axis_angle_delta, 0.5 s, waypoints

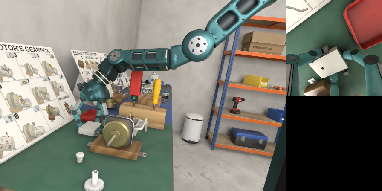R 602 -53 822, -1 2 -100, -90 -44 0, 59, tips 0 -41 152, 27 16 151, -36 21 152. Camera 408 562 1077, 5 -98 -20, -99 -7 13

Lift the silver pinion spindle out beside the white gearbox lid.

position: -0.8 0.2 2.5; gripper: 7.8; thumb: 0.0 -0.6 0.0; index: 1.3 0.7 0.1; middle: -0.6 0.2 0.0
